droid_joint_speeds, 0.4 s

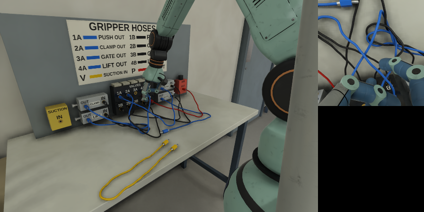R joints 4 22 108 13 30 -65, 512 -15 163, 23 8 -97, 61 77 21, 33, tips 0 29 102, 19 11 147, -20 12 146. Torso joints 281. Base. Camera -83 405 413, 72 -58 -37, -63 -78 -1

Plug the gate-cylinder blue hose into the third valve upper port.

[0.32, 0.05, 0.21, 0.42, 0.26, -1.79, 0.77, 0.000, 0.000, 0.000, 0.000, 0.000, 0.000, 0.000, 0.000, 0.000, 0.000, 0.000, 0.000, 0.000]
